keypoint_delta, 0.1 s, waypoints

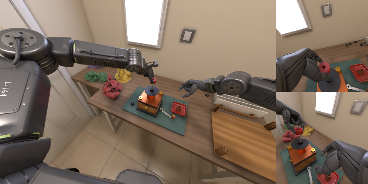R 235 349 345, -53 85 -1, -2 0 100, 22, tips 13 15 104, 13 64 105, 5 37 63, -9 34 55, -18 33 50. L 85 322 425, 43 90 -7, -17 0 -98, 17, tips 13 -18 104, 13 -59 105, 6 -37 53, -9 -36 47, -18 -35 43. Base. Camera 577, 0 70 71, 100 0 0

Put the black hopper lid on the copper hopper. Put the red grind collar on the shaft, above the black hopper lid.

R500500501502501495502501504t500501500i500500500m500500499r500500500l501500499 L500512501503500513497500483t502485497i501515496m500500500r501501501l500500500 B500500500
